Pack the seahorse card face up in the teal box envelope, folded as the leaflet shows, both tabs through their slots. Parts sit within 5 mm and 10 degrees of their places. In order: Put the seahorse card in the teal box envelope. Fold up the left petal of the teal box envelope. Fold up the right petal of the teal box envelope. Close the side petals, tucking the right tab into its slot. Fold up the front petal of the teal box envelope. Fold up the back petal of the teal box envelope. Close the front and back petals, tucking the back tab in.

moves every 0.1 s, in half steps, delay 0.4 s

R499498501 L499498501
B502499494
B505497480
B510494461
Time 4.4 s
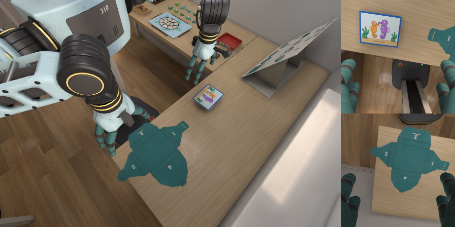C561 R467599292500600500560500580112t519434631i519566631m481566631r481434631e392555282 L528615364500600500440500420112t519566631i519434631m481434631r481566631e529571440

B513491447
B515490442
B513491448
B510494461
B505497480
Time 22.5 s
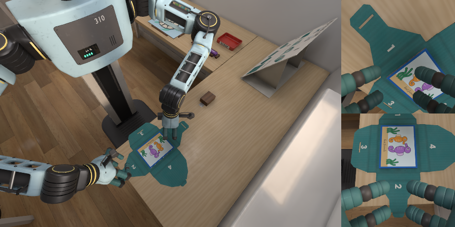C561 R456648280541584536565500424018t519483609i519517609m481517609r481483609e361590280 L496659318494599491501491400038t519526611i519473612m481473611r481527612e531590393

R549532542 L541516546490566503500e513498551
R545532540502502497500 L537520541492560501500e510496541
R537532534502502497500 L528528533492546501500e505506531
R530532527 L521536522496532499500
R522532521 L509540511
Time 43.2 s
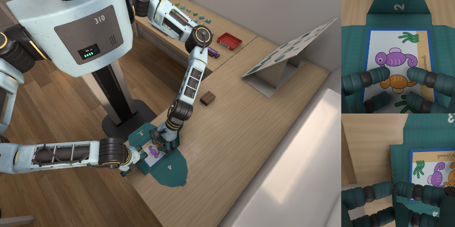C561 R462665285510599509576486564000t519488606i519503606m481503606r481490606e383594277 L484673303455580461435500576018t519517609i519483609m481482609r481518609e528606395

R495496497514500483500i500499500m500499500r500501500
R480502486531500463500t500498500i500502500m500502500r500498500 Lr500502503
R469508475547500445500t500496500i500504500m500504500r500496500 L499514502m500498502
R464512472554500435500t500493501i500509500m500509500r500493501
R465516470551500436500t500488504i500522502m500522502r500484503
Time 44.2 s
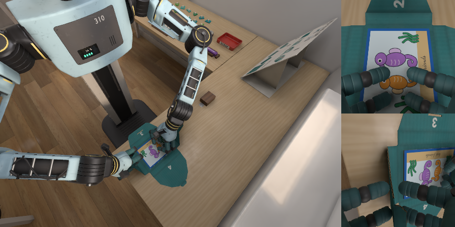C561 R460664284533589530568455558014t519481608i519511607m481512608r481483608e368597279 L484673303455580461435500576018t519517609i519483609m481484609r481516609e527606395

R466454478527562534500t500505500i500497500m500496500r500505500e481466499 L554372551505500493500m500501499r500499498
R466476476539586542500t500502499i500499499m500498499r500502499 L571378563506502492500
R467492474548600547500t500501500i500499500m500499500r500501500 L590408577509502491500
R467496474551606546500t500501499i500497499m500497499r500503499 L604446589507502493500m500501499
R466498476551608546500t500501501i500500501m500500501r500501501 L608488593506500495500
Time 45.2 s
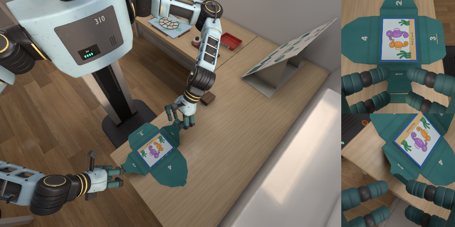C561 R448654273541584534591466474018t519481609i519516608m481516608r481482608e355590281 L504647321460584465435501576018t519517609i519483609m481483609r481517610e537591416

R514520515m500501500 L504504505
hold
hold
R500500503
hold
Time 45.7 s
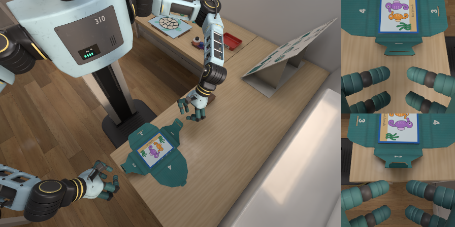C561 R445656270539585534566499425018t519482609i519517609m481516609r481483609e355591281 L516653331460585466435500576018t519517609i519483609m481483609r481517610e537592425

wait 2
R502538504e515506496 L491530499e499506487
R505572506 L485560494
R512580511 L473576486500498500500
R518562516499500502500 L469572478
R522536521 L463558473500498497500
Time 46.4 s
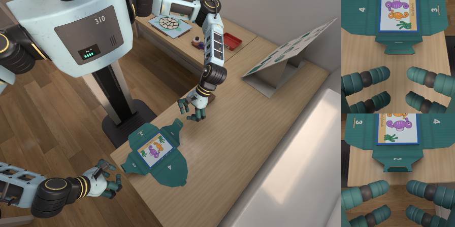C561 R447657271539586534565500424018t519482609i519517609m481517609r481483609e356591281 L516654331460585466435500576018t519517609i519483609m481483609r481517610e537592425

R527522527495500504500 L461548472501500496500
R537508534494500505500 L456532466505500493500
R550496543493500507500 L451518462506500492500
R552490545 L454504462
R547490541 L456498466
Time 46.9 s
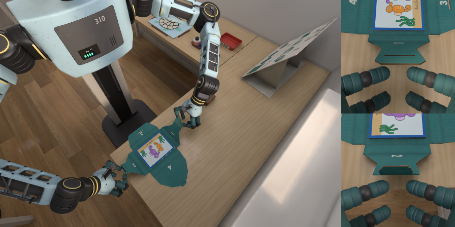C561 R449669273539586534566500425018t519482609i519517609m481517609r481483609e361595280 L512665328460585466435499576018t519517609i519483609m481483609r481517610e536597419

R534492532 L462496470
R523496524 L464498474
R517500517 L467502477
R516502516 L471506479
R514502515t500501499 L479512485
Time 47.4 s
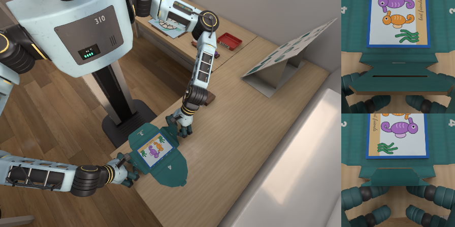C561 R458670281535588531566500425018t519482609i519517609m481517609r481483609e368596279 L502671320464588469435500576018t519517609i519483609m481483609r481517610e534600409

R514502515 L485516490i500499500
R512502514 L491518496
R512504514 L492516497
R510506510
R507508507t500500501 L497506500
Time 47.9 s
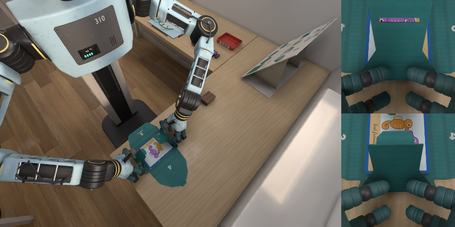C561 R462670285536588531566500424018t519483609i519517609m481517609r481483609e371597279 L496671314464588469435500576018t519517609i519483609m481483609r481517610e532601403

R504506505
R500504503
hold
Rt500499500
hold
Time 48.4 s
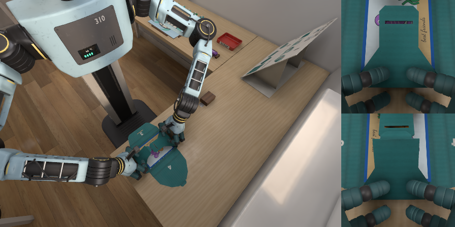C561 R465671287536588531566500424017t519483609i519517609m481517609r481483609e373598279 L495674313464588469435500576018t519517609i519483609m481483609r481517610e531602402

hold
hold
hold
L499502502
Lt500501501
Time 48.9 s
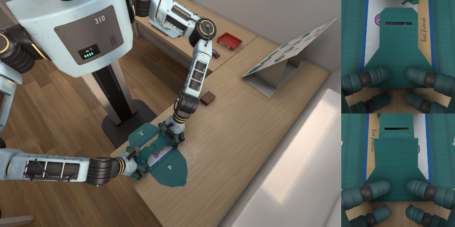C561 R465672287536588531566500424018t519483609i519517609m481517609r481483609e373599279 L495674313464588469435500576018t519517609i519483609m481483609r481517610e531603402

hold
hold
hold
R502504504
R504508505
R505512506
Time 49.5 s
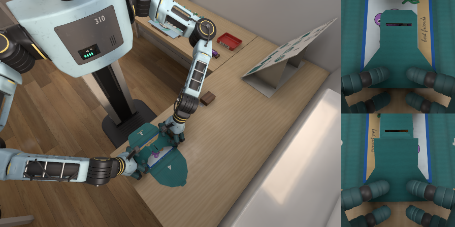C561 R465672287536588531566500424018t519483609i519517609m481517609r481483609e373599279 L495675313464588469435500576018t519517609i519483609m481483609r481517610e531603402

R504512505 Lt500501500
R504508505 L498500499
R504504505 L495500497
L493498495
R502500504 L492498497
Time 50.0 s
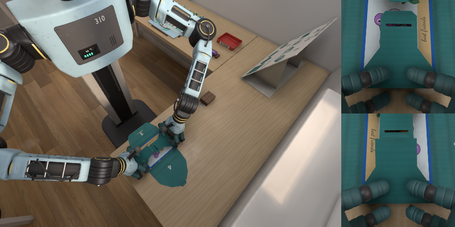C561 R465673288536588531565500424018t519483609i519517609m481517609r481483609e374599279 L495675313464588469435500576018t519517609i519482609m481483609r481517610e531603402

R502500504 L492498497
R503502507e510496497 L492500497
L492500494
R505502506 L493500495t500499500e497496488
R505500506 L494498498
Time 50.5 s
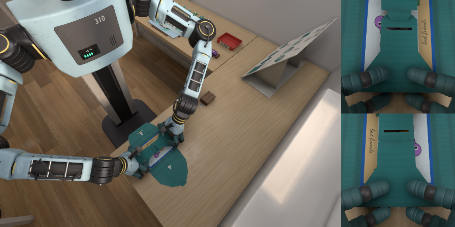C561 R466674288536588531566500424018t519483609i519517609m481517609r481483609e375600279 L494675313464588469435500576019t519518609i519482609m481483609r481517610e531603401

R509500509r500500499 L496498499
R507500510 L496498499
R509500511 L494498498
Rt500501500
Lr500500499
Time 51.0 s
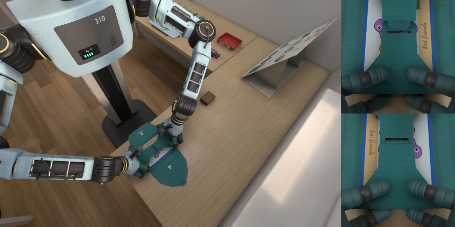C561 R467674289536588531566500424018t519483609i519517609m481517609r481483609e376599279 L493675312464588469435500576019t519517609i519482609m481483609r481517609e531602399

R504498505r500499501 Lm500499500
hold
Rt500499500 Lm500499501
Rm500501501r500499502
R500496503 L502494504r500500501
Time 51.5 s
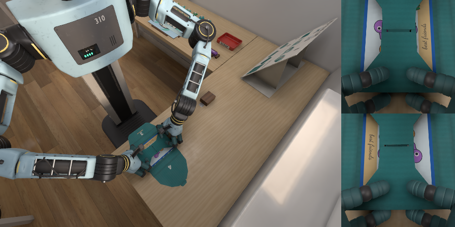C561 R468675290536588531565500424017t519483609i519517609m481517609r481483608e377599279 L492675311464588469435500576018t519517609i519482609m481483609r481517609e531602399

R496492499499500502500 L512488511
R494486498495500507500 L525470523500498500500t500509501i500491501m500489503r500510502
R492482497487500515500m500500501 L540446536502494501500m500489502
R496480499481498523500 L539438545509476504500t500508501m500492501r500508501
R500480500476498527500m500499500r500501499 L528450547520448507500m500497500
R502480504475500531500t500490502i500510502m500509501r500491501 L515472545529422511500
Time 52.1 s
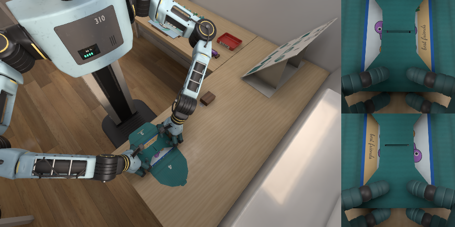C561 R468674290535588531565500424018t519483609i519517609m481518609r481482610e377599279 L493674312464588469435500576019t519517609i519482609m481482609r481517609e531602400

R509482509475500529500t500483509i500519510m500519509r500481509 L505490541535404513500
R517484517479500526500 L500498537538396515500
R529488525482500522500t500489507 L499502536538394515500
R537492531486500517500 L497504535538394515500
R540494536488500513500 L496504536538394515500
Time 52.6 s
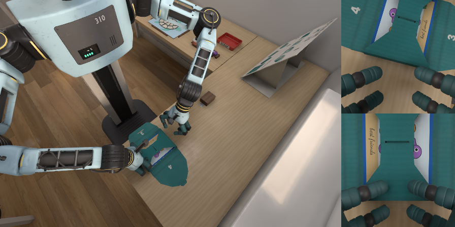C561 R467671289520596518566500425026t519478610i519521610m481521610r481479610e382595278 L499665321470590468415490552035t519526610i519474610m481474611r481526610e535596409

R542496538489500512500 L496504536538394515500e501496496
R542494538490500510500i500501500 L497502535537396514500
R539496535491500509500 L498502530533406512500
R531496529493500507500e556494518 L498502523527426510500
R521496522494500505500 L498500516518450506500
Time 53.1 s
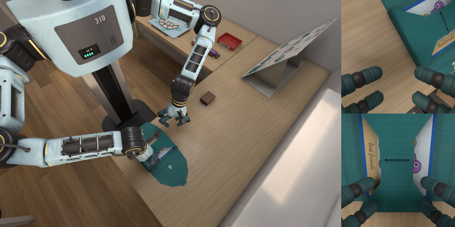C561 R473669295506600506566501425055t519464619i519536619m481536619r481464619e395594279 L499665328481595476406475476035t519526610i519474610m481474611r481526610e536595411

L499500509509472504500
R504498505
hold
hold
hold
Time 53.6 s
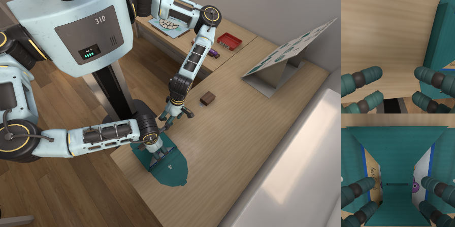C561 R480668300500600500566500425056t519464619i519536619m481536619r481464619e408593282 L499666333485598485436479426035t519526610i519474610m481474611r481526610e536595411

hold
hold
R497500500
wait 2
R487498491502500497500
R474496481505500493500 L500498497
R459494468510502490500 L506500477
R448492463512502487500 L517500453
R443494456514502483500 L532504415
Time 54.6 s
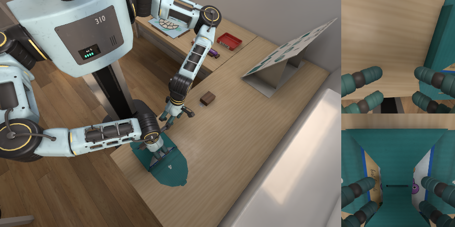C561 R480668301500600500566500425056t519464619i519536619m481536619r481464619e409593283 L499666334484598486439479424035t519526610i519474610m481474611r481526610e536595411

R441494455514500483500 L543506385
R445496456517500480500 L548506367
R451498462519500477500 L543506358
R467502474524500470500 L520506359
R479506488530500465500 L493506362
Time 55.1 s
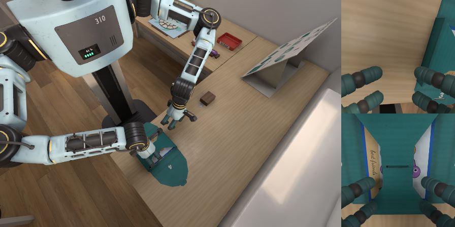C561 R474667296506600505565500424056t519464619i519536619m481536619r481464619e396593279 L501666329484598486439479424035t519526610i519474610m481474611r481526610e535596406

R491510496532500462500 L463510373
R496514499531500463500e453520511 L444516389
R499518502521500474500e474518509 L449532424
R503522502 L464544457
R509516509 L484546484
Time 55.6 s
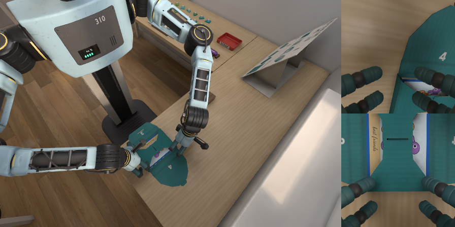C561 R465667288524595521565500424056t519464619i519536619m481536619r481464619e378595277 L509668299483598487439479424035t519526610i519474610m481474611r481526610e522598381

R512510514501500498500 L497536498
R512502511 L500520503
R509500509
R507498507
R506500505 Li500498502m500499501
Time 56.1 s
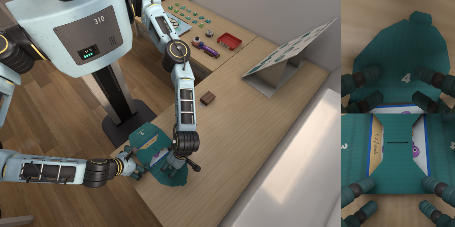C561 R465671288540585535566500424056t519464619i519536619m481536619r481464619e372598279 L501675283484598486439479424035t519526610i519474610m481474611r481526610e502600365

hold
R505498506 Li500497503
hold
R504498505500500500500
R502498501m500502501 Li500496504m500498502
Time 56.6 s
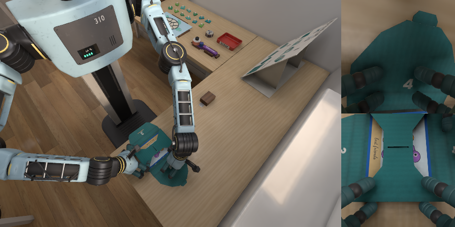C561 R467671290540585535565500424056t519464619i519536619m481536619r481463619e373599279 L502677283485598486439480424034t519526610i519476609m481475609r481526610e499601364

R498498499
R492498494
R487500491 L498506503i500496504m500498502
R489500492
Rm500500499 Li500495504
R498500499
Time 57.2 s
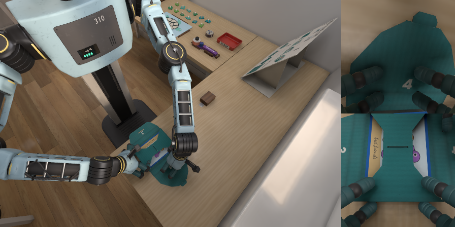C561 R467671290540585535565500424056t519464619i519536619m481536619r481463619e374599279 L502677283485598486439480424035t519526610i519475609m481474610r481526610e499601364

Li500495504m500498502
hold
hold
hold
Li500495504
R503500502
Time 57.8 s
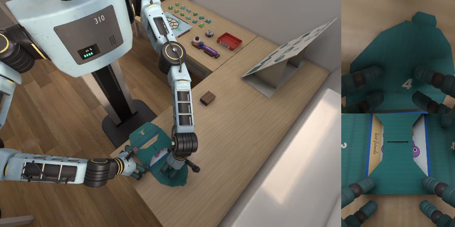C561 R465671288540585535565500424056t519464619i519536619m481536618r481463619e372599279 L502677283486598486439480424035t519526610i519475610m481474610r481526610e499601363

Li500494504
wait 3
R507498507500502500500 Li500494505m500498501
R512498511
R515500513
R512500511
R510500507
Rm500500501 Li500494505
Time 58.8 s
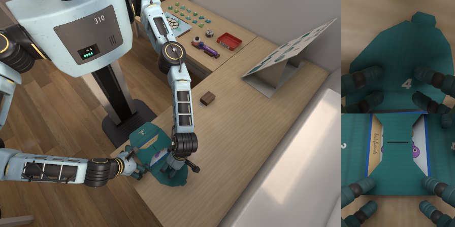C561 R466671288540585535565500424056t519464619i519536619m481536618r481463619e372599279 L501677283486598486438480424035t519526610i519474610m481474611r481526610e499601363

R508500506
R507498507m500501501
R507500507m500502501
hold
Rm500503501 Lm500499500
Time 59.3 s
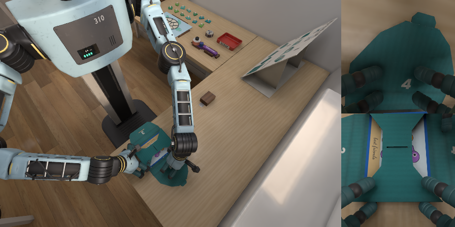C561 R468671290540585534564500423056t519464619i519536619m481536618r481463619e374599279 L501677283486598486438480424036t519526610i519474610m481473611r481526610e499601363

Rm500504501
Li500494504
Rm500505502
R503498502
R500496500
R497494498m500506502
R496492495 L498504506
R493492493 L503490510500502503500m500499500
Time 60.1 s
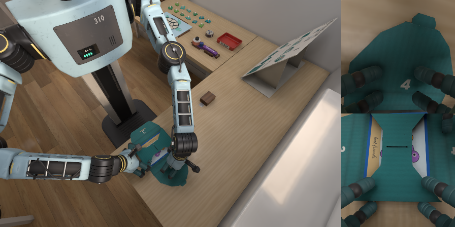C561 R468671291540585534564500423056t519464619i519536619m481534618r481463619e374599279 L502677283486598486438480424036t519526610i519474610m481473611r481526610e499601363

R490492493m500500499 L510466517m500500499
Rt500511491i500489491m500486490r500512491 L513450527494516501500t500496499i500508500m500509499r500496499
R496496502499502502500 L510446544488542496500i500508497
R501500506498502503500t500510491i500490491m500488490r500511491 L501458560480570493500i500508496m500503499
R503504507495502504500t500508496i500492495m500491494r500509495 L493476569475592490500t500495500i500504497m500504499r500494500
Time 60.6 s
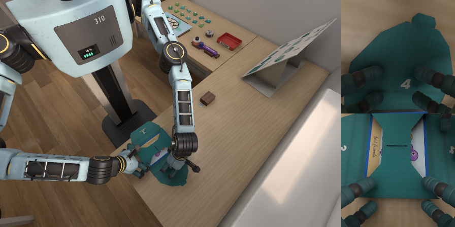C561 R467670289540585534564500424056t519464619i519536619m481540620r481463619e373599279 L502676283486598486438480424037t519526610i519473612m481474611r481526610e500601364

R503506507t500508499i500491498m500490498r500509498 L489490571472604487500t500495500i500505498r500495500
R503506507497500505500t500501499i500498499m500498499r500502499 L486498571472608487500t500499499i500504498m500503499r500498499
R501506506497502505500t500504498i500494497m500494497r500506497 L486500571471610486500t500497498i500508497m500507497r500495497
R502506504t500501499i500498499m500498499r500502499 L484500570471610486500t500498499i500502499m500502499r500498499
R501506506498502503500t500505499i500494498m500494498r500506498 L485502568471610486500t500496499i500504498m500504498r500495498
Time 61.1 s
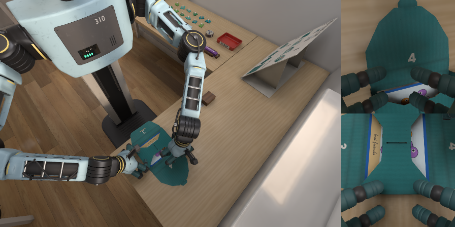C561 R467670289539586533564500423030t519478609i519524609m481524609r481477609e373598279 L503668292484597481413477456025t519520609i519479610m481480609r481521609e517598376

R503506507498502503500t500502501i500498501m500498501r500501501 L485502568471610486500t500500501i500498501m500498501r500500501
R501506506498500503500t500501500i500497500m500498500r500502500 L485504563472604487500
Rt500499501i500501501m500501501r500499501 L483508554475592490500t500501501
R500500503497500500500i500501501m500500501r500499501 L480516538481570492500
Rt500500501 L478526516489542495500
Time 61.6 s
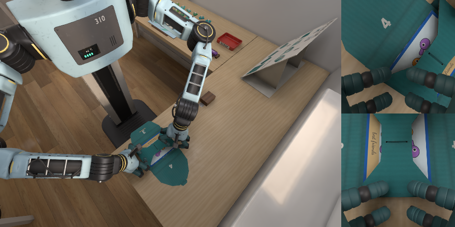C561 R467672290537587531563500422018t519483608i519517608m481517608r481483607e374598279 L499668305477594475407486533015t519516608i519485608m481486608r481516607e528599391

Rm500500501 L480526500
L486518495
hold
R499500502
L500500503500500500500
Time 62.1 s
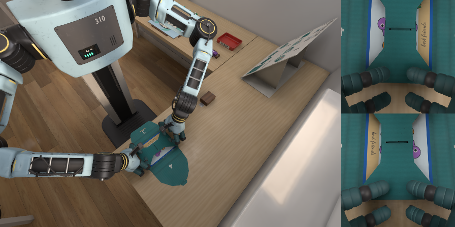C561 R467672290537588529563500422018t519483609i519517609m481517609r481483609e375599279 L496671314471593476436500577018t519517609i519483609m481483609r481517609e531600399

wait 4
R498498503
hold
hold
hold
R500500503 L500504503
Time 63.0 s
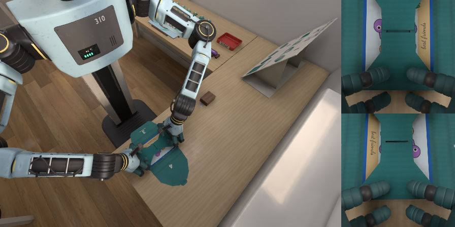C561 R467673290537588529563500422018t519483609i519517609m481517609r481483609e375599279 L495673313471593476437500578018t519517609i519483609m481483609r481517609e530602397

R500502503 L500510503
R500504503 L500512503
R500504503 L500512503
L499508502
L499508502
L499506502
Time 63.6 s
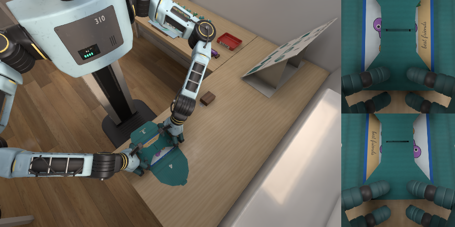C561 R467673291537588529563500422018t519483609i519517609m481517609r481483609e375599279 L495674313471593476437500578018t519517609i519483609m481483609r481517609e530602398

R500500500 L499508502
hold
L502508501
Lt500501501i500500501
Lt500501502
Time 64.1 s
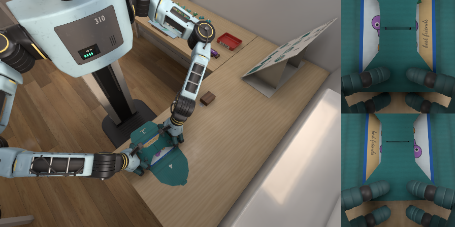C561 R467673291537588529563500422018t519483609i519517609m481517609r481483609e375599279 L495675313471592476438500578018t519517608i519483608m481483609r481517609e530603397

Li500499502
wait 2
L500510503
L500512503t500501502
L500514503i500498502
L500516503t500501503
Li500498503
hold
R502500501
hold
